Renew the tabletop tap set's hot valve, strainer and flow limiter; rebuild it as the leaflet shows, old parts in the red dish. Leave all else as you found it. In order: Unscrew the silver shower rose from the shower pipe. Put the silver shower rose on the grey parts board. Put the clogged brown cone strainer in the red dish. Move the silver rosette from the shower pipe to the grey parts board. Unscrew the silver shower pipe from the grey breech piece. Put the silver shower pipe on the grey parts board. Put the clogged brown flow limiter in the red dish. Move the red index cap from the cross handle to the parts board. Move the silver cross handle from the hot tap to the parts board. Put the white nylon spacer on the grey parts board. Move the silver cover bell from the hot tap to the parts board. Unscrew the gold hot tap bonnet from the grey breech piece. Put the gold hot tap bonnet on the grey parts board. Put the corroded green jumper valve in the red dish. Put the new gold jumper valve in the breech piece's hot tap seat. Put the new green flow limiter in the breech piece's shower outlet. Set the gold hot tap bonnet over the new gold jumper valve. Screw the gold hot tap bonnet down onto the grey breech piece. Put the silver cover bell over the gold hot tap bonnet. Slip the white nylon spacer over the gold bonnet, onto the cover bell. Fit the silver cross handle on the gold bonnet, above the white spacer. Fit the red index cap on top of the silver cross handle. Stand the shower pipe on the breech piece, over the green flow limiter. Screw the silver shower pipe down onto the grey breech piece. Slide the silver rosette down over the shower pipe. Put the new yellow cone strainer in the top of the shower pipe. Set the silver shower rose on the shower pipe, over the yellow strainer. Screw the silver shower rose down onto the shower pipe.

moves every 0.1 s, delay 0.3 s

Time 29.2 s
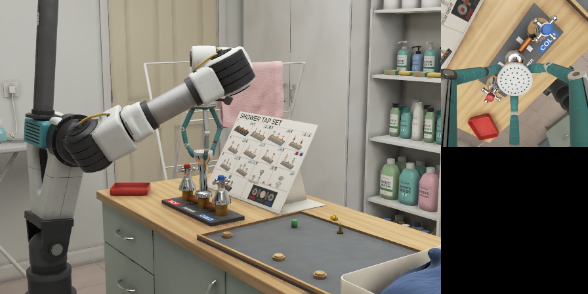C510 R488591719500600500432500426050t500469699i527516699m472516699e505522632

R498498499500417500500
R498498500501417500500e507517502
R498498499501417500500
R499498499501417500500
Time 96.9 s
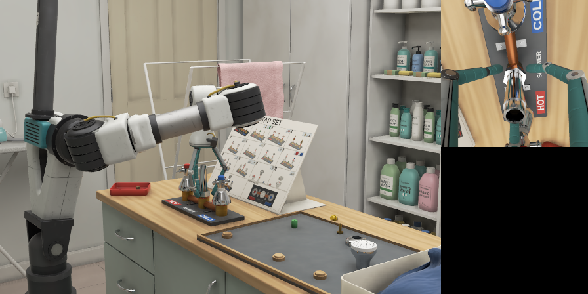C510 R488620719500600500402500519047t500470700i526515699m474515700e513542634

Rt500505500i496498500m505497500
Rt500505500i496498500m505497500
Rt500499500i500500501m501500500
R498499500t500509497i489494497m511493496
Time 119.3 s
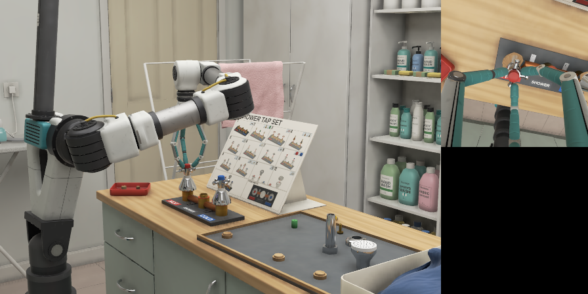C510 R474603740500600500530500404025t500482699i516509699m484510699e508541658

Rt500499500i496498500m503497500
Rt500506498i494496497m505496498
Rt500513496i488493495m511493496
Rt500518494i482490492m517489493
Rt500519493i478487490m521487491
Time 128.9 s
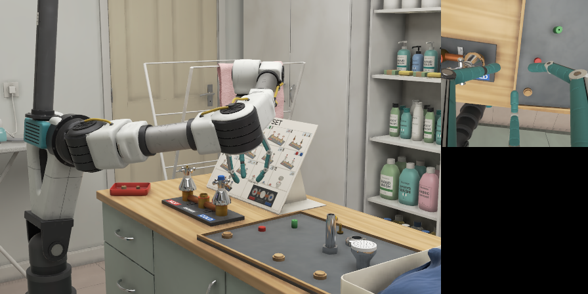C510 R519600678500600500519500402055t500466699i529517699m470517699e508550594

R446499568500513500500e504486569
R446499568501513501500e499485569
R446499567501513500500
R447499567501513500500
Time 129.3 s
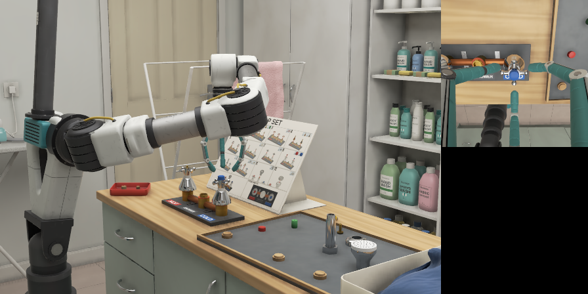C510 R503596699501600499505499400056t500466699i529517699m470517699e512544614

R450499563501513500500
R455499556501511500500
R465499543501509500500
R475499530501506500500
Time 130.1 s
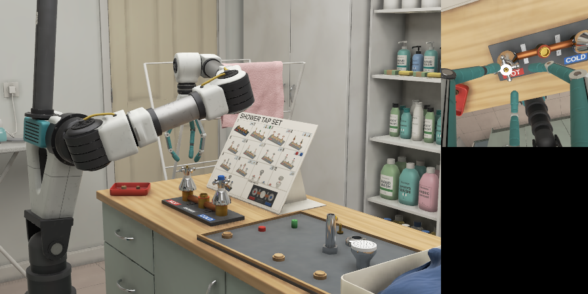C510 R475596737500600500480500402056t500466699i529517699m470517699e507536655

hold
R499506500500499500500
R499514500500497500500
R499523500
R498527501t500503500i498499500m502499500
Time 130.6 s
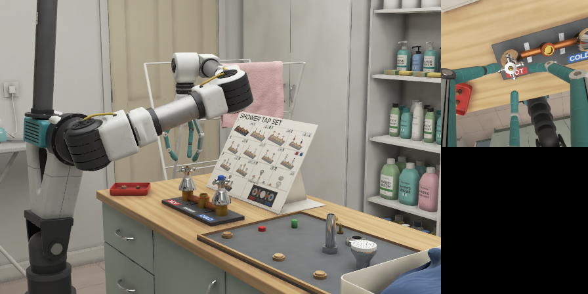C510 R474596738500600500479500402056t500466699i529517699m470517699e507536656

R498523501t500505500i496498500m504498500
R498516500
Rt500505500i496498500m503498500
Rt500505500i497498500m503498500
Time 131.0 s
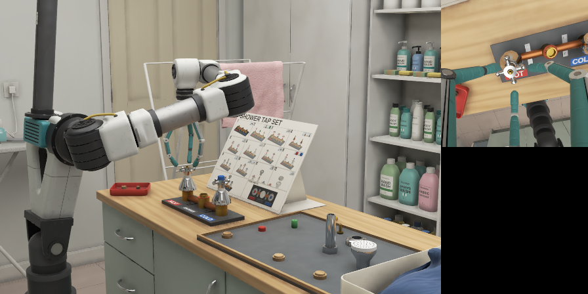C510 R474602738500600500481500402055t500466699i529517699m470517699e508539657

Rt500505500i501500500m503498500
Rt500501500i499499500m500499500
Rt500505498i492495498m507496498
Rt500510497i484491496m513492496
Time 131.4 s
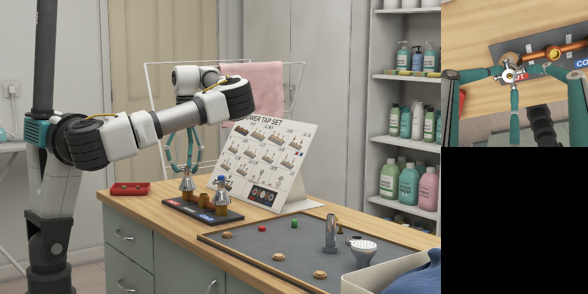C510 R474606738500600500481500402045t500473699i525515699m474515699e508541657

Rt500514496i482489494m517490495
hold
Ri484489495
R499499501
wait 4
R499496500
R498491500
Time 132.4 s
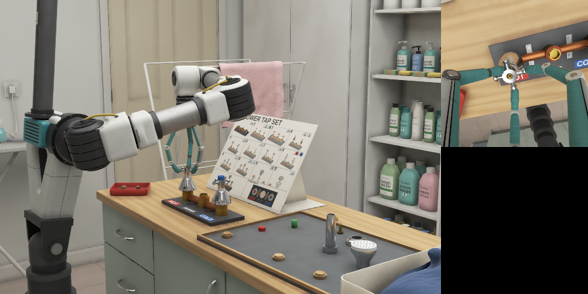C510 R474606738500600500481500402041t500475699i523514699m476515699e508541657

R498482500
R498474501
R498468501e496484498
R499466500e495483498
R501467495e497484493
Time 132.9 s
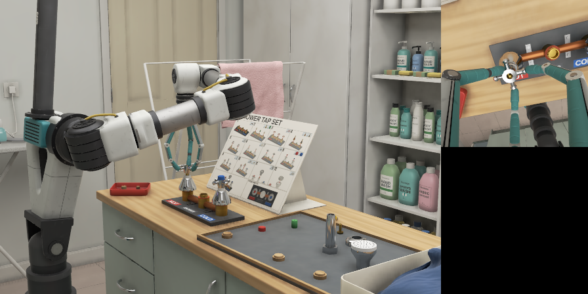C510 R474604738500600500481500402041t500475699i523514699m476515699e508541657

R505472486
R512480472
R519489457
R526495442
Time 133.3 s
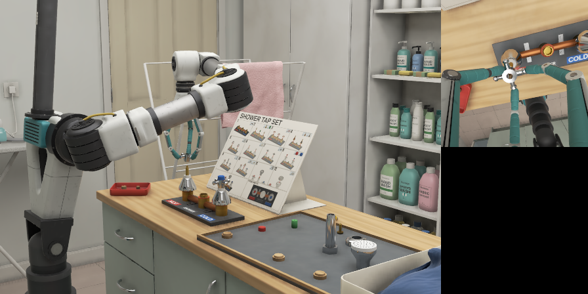C510 R474594737500600500481500402041t500475699i523514699m476515699e507535656

R532497432
R534498426
R534500424e506515417
R534504424e501518416
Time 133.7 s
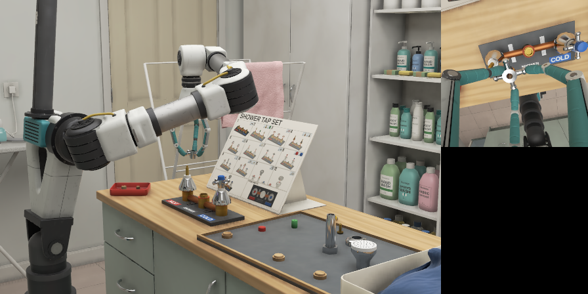C510 R480590724500600501481501402041t500475699i523514699m476515699e509535645

R534510424e496523417
R535520424e491529416
R535530423e485534416
R534538423e478535416
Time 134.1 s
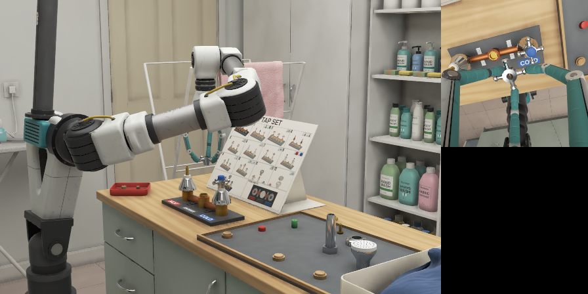C510 R492591700500600501481501402041t500475699i523514699m476515699e512539619

R534542423e471535418
R534543424
R534543425
R532543429
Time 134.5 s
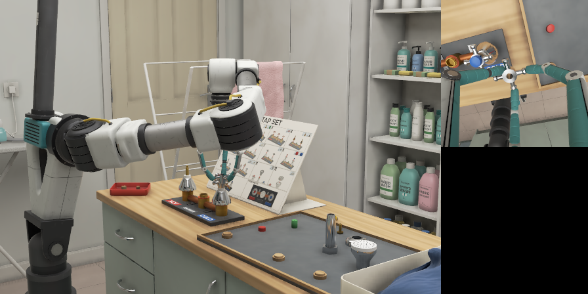C510 R503600676500600501481501402041t500475699i523514699m476515699e508549593

R528540436
R521533451
R515524466
R508514481t500512497m516489495
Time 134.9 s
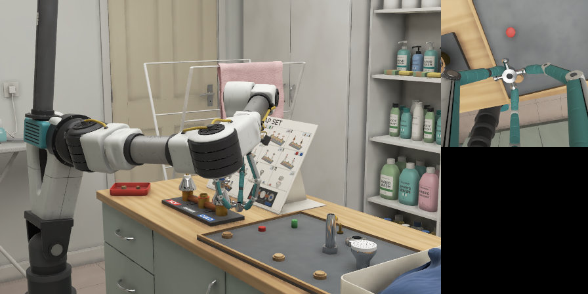C510 R514614653500600501481501402041t500475699i523514699m476515699e497559570

hold
hold
hold
hold
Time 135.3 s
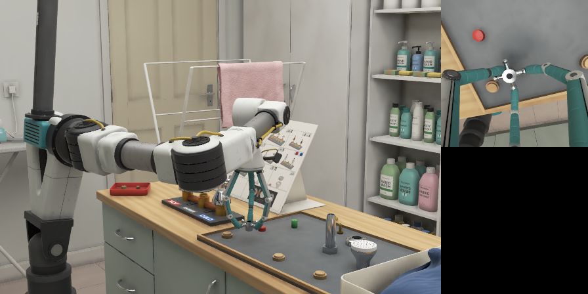C510 R519622642500600500481500402041t500475699i523514699m476514699e488563560

R498503500
R498508500
R498513500
R499514500
R499512501
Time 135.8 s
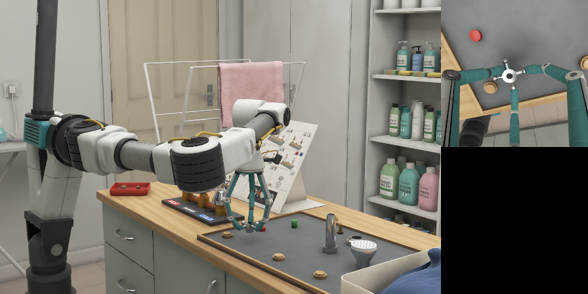C510 R519623641500600500481500402041t500475699i523514699m476514699e488564559

R499509501t500509498i488492497m512492497
Rt500503499i496497499m504497499
Rt500499500i501500500m499500500
Rt500499500i501501500m499501500
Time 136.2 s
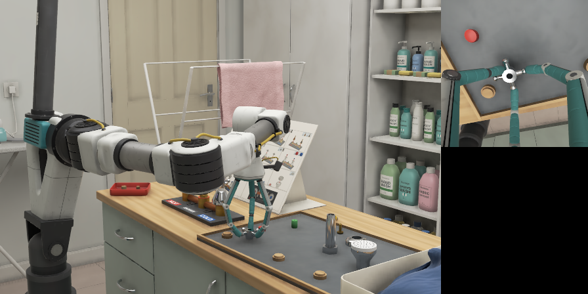C510 R519628641500600500481500402041t500475699i523514699m476514699e487564559

Rt500498500i501501500m499501500
Rt500498500i502501500m498501500
Rt500495500i504502500m496502500
Rt500495500
hold
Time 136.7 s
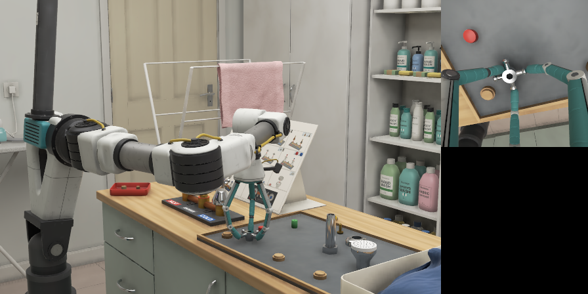C510 R519629641500600500481500402046t500472699i525516699m474516699e487564559

R498498500t500498500i501500500
R498494500t500499501m500500501
R498489500
R499480500
R498472501t500503500i498499500m502498500
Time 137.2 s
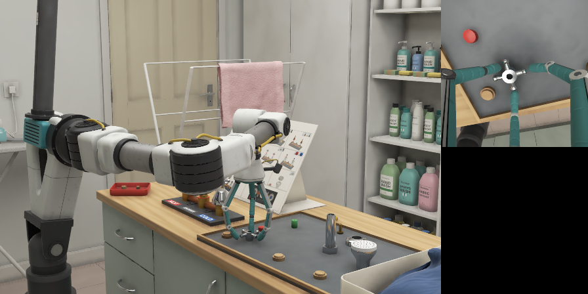C510 R519629641500600500481500402055t500467699i529518699m470517699e487564559

R496467506500499500500t500508500i493496501m507496500
R492464514500498500500t500502499i500499500m501499499
R486463529500496500500t500514496i484490495m517490495
R478463544499493500500t500503500i498498500m502499500e528483533
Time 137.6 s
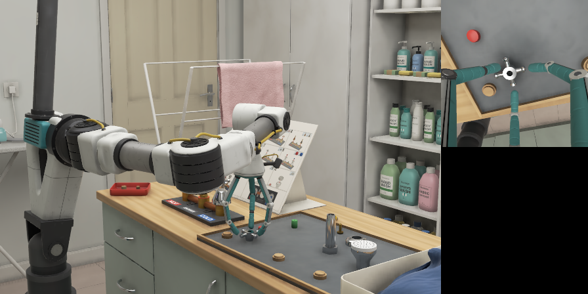C510 R519624641500600500481500402055t500467700i529517699m471517700e487564559

R471463559499491500500t500502501i498499501m502499501e535478546
R466463570499490500500t500505500i493496499m507496499e538473557
R463463576500490500500t500525491i468482487m532482487e537472567
R462464578500489500500t500503499i495498499m504498499e533470573
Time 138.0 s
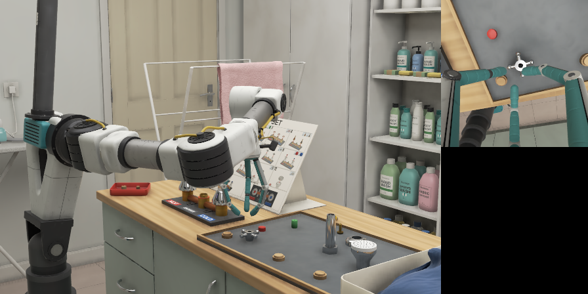C510 R516614648500600501485501401028t500479697i517510697m483510697e493561565

R461466578500489500500t500490504i512507505m488507505
R461471578500489500500t500486505
R461480578501489500500
R462489579501489500500e511480579
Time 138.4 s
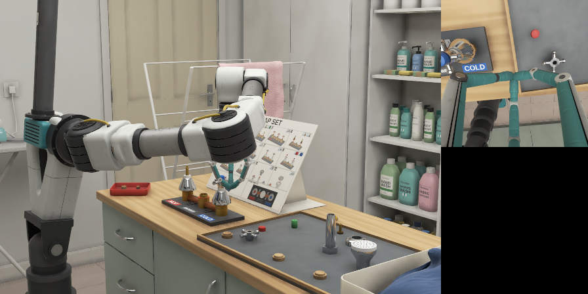C510 R506602671500600500496500400000t500491694i505501694m495502694e505552586

R461495578501489500500
R461498579501489500500
R461499578501489500500
R462500578501489500500
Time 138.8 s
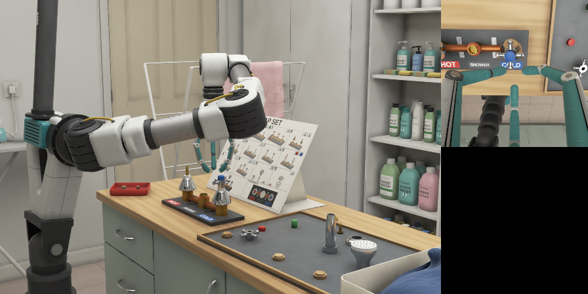C510 R495595695500600499508499400032t500477699i519511700m481511700e512544612

R464502572501489500500
R468505565501490500500
R474507550501492500500
R482508535e491502532
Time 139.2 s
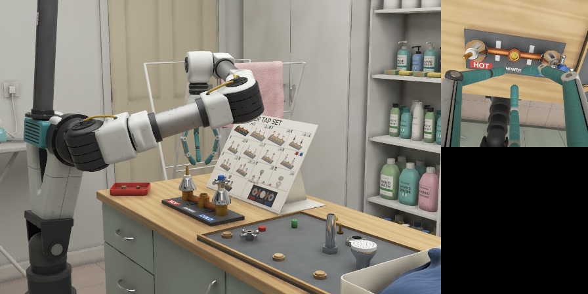C510 R484595720500600499520499402032t500477699i519511700m481511700e512539639

R489505519e495501517
R494502509501499500500e498500506
R497500503
hold
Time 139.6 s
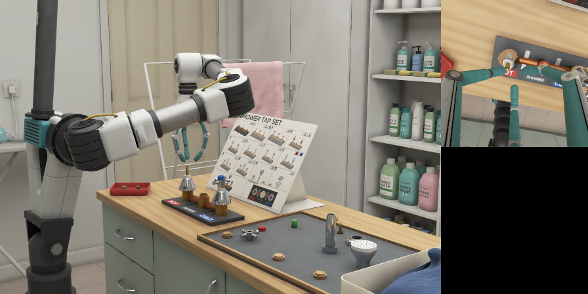C510 R475597738500600499529499404032t500477699i519511700m481511700e507539657

hold
R499504500
R498510500
R498521500
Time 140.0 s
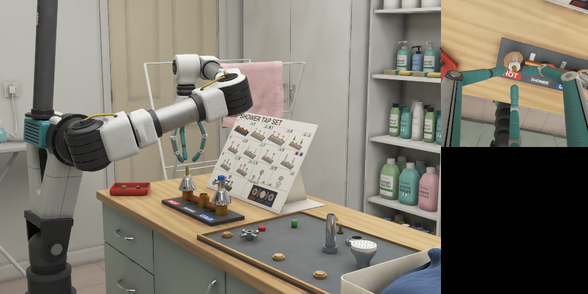C510 R474598740500600500530500404032t500477699i519511700m481511700e507539659

R498530500
R499532500
R499528500t500503500i497498500m503498500
R499519500t500505500i495497500m505497500
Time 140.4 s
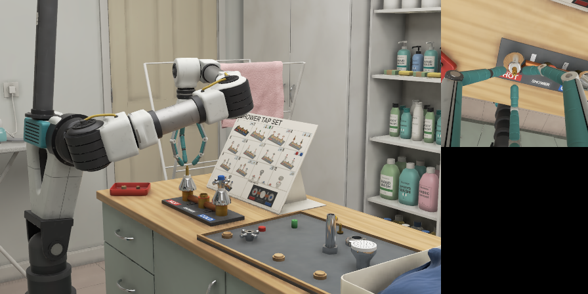C510 R474602740500600500530500404032t500477699i519511700m481511700e507540659

R498512500
Rt500505500i495497500m505497500
Rt500505500i495497500m505497500
Rt500505500i495497500m505497500
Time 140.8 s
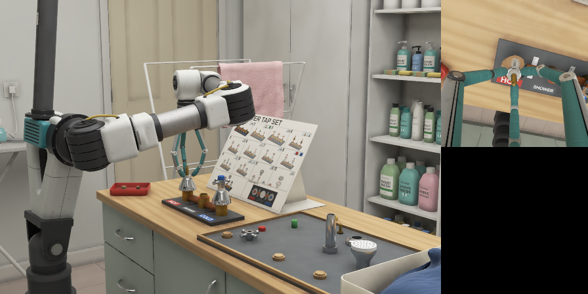C510 R474610740500600500530500404024t500481699i515509700m484509700e509545659

Rt500503499i495497498m505497498
Rt500509496i487493494m512493494
Rt500515494i480488491m520488491
Rt500516494i479488491m521488491
Ri480487491
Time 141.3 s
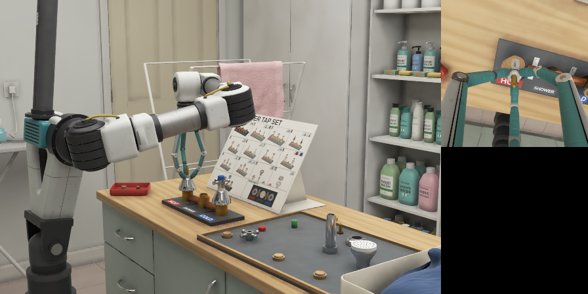C510 R474611740500600500530500404018t500484700i513507700m487508700e509546659

Rm520487491
R499497501
R499492500
R498483500
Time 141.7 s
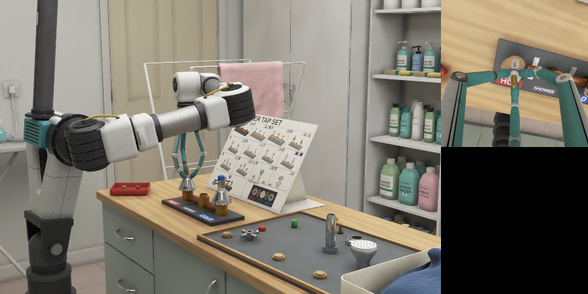C510 R474611740500600500530500404015t500485699i511507699m488508699e509546659

R498473500
R498463500
R499458500
R502461496
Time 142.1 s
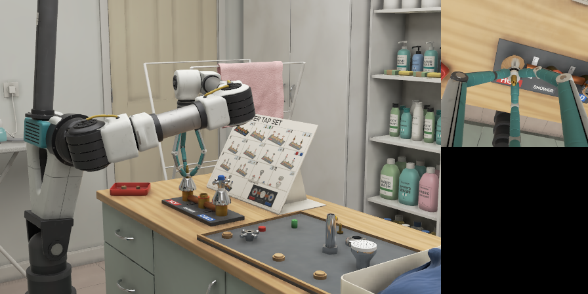C510 R474609740500600500530500404015t500485698i511507699m489508699e509545659

R507467489
R516478478
R526488466e511498460
R535495454m519486491
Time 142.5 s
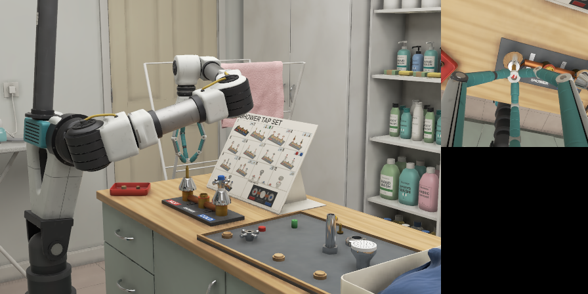C510 R475597740500600500530500404015t500485698i511507699m489508699e507540658

R542498445
R545499440
R547499439
R547499439
